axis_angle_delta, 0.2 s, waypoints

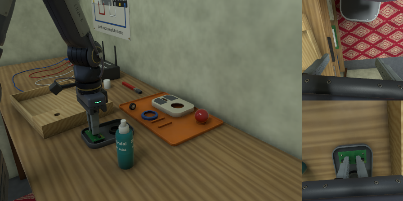R 197 -459 37, 0 0 -100, 99 12 0, 16. L 372 -64 264, 0 0 -100, 0 100 0, 110. Base. Camera -450 -335 419, 82 -39 -42, -44 -90 -1

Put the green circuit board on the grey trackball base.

right position: 0.0 0.0 0.0; rotation: 0.25 -0.39 -0.89 0.3; gripper: 0.9
left position: 0.0 0.0 0.0; rotation: -0.70 -0.72 0.01 0.1
base: 0.0 0.0 0.1
